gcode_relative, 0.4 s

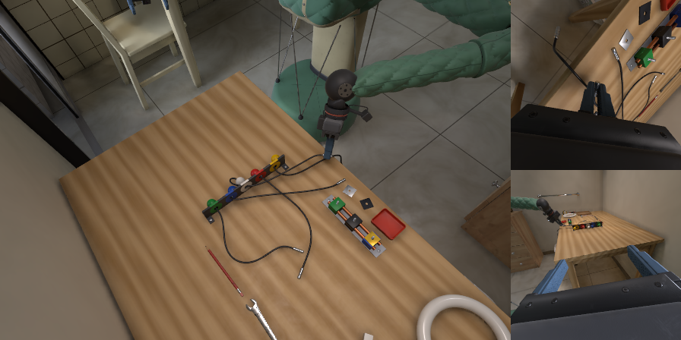R 680 -246 948, 35 92 -16, 93 -32 18, 110. L 620 581 796, 44 26 -86, 76 40 51, 8. Camera 1079 892 1642, -27 -43 -86, -74 66 -10

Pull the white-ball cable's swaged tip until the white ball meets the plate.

T1 G91 G1 X0.3 Y0.6 Z-0.1
T2 G91 G1 X-36.4 Y-2.4 Z-0.9 A0.9 B0.2 C0.4 S0.0
